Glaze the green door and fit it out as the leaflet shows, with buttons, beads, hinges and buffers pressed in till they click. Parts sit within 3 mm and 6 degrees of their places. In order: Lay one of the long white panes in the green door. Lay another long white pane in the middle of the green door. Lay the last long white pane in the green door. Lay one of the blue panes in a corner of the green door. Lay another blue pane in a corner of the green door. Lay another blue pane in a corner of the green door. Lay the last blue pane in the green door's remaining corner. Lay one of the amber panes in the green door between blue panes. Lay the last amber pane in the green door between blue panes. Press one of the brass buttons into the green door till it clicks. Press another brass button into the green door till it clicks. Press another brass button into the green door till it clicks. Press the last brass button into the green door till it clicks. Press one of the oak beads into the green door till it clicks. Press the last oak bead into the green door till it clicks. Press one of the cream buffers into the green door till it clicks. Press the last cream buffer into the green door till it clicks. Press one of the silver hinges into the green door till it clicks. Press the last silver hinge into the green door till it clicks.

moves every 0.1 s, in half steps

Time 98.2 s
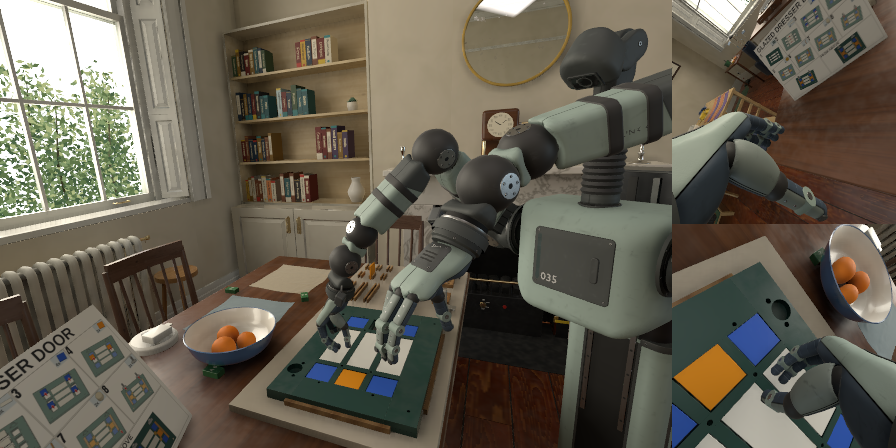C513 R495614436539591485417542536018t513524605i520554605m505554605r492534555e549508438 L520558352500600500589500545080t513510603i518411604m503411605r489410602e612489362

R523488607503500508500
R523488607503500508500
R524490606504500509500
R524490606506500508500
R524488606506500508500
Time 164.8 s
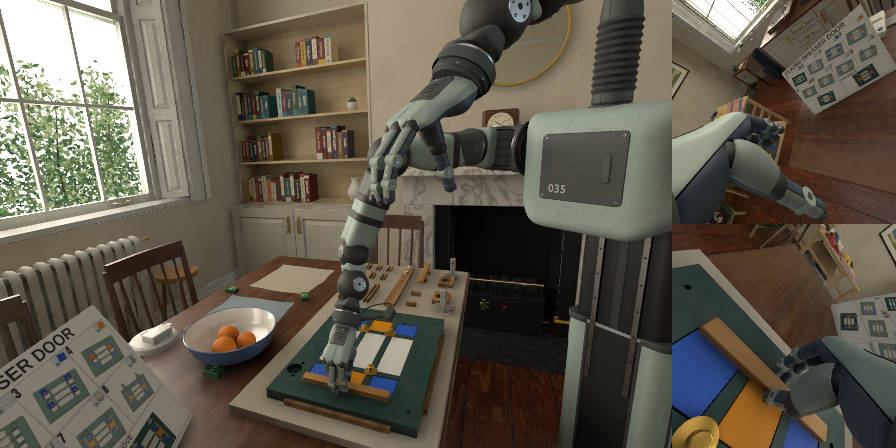C513 R497622414502600502456503410013t511525605i519551605m504552604r491536547e526509446 L520513352500600500589500545080t513510603i518411604m503411605r489410602e611444362

R502494503500500500500t505531486i499486494m501488495
Rt505529488i500486495m500489496
Rt504527489i499487495m499489495
Rt503520493i499490497m500492497
R503498500t501507498i500496499m500497499
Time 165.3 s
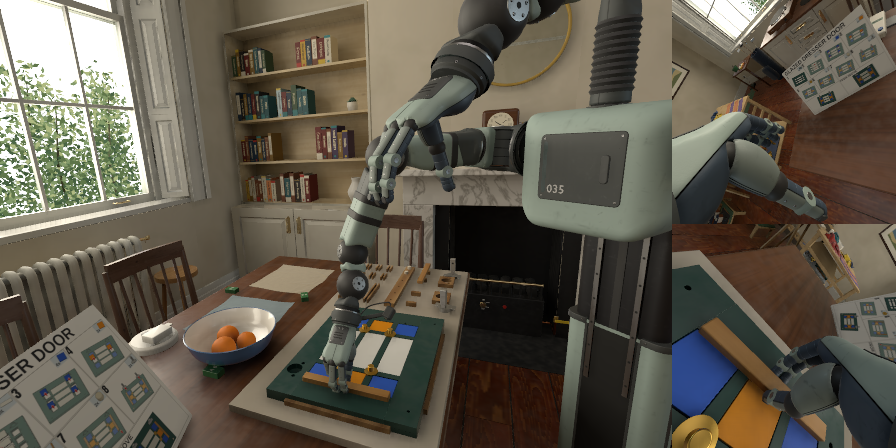C513 R497622414503600502456503410015t512525605i519552605m505553605r491536546e526509446 L520513352500600500589500545080t513510603i518411604m503411605r489410602e612444362

R504500502t500500499i499500500m501500500
Rt500499500i499501500
R504496502m500500499
R506476508500504500500m499500500
R511458519500510500500t500498499i500502499m499502499
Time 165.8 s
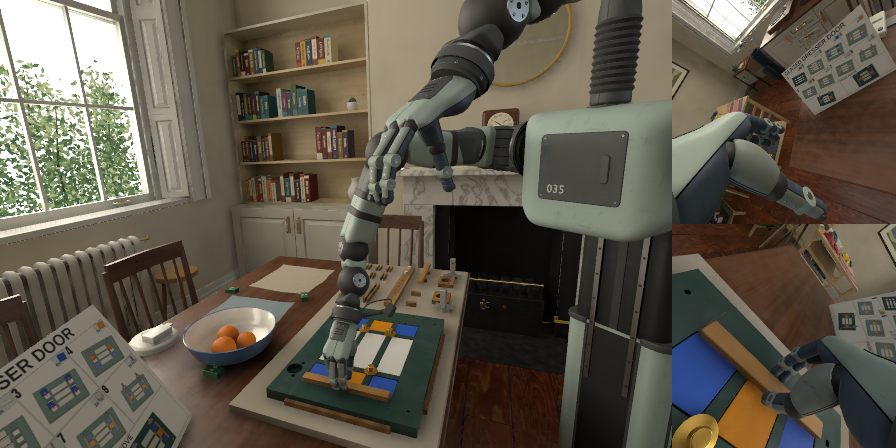C513 R497620414503600502456503410019t511523605i519555606m506556605r491536546e526507447 L520513352500600500589500545080t513510603i518411604m503411605r489410602e612444362

R525460551500518500500t500494499i500505499m499505499r500499502
R541474581500524500500t501492500i501509500m500509500r501498505
R548486598500528500500t501494500i501506500m500506501r501498506
R550492604500528500500t501498500r501499505
R549494603500526500500m500499500r500500504
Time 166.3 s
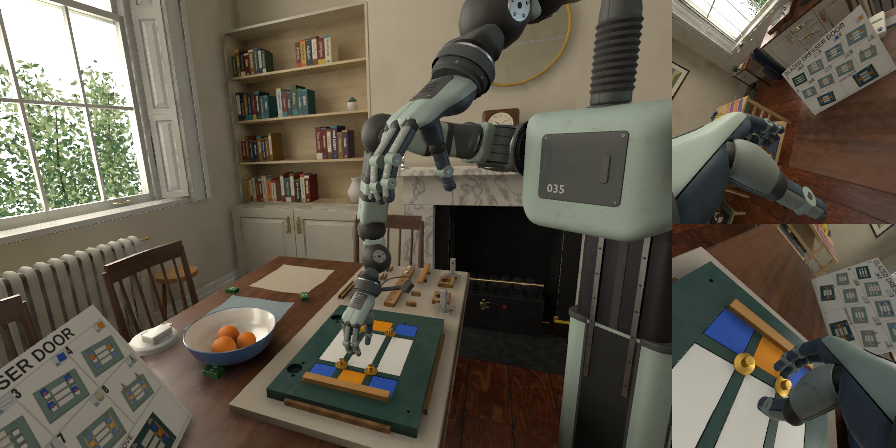C513 R508614437503600501435503424033t512517604i520562605m505563605r492534553e524497457 L520513352500600500589500545080t513510603i518411604m503411605r489410602e612444362

R549494603500526500500m500499500r500500503
R549494603501528502500
R550494604501528502500
R552494603500528500500
R552496603500528500500
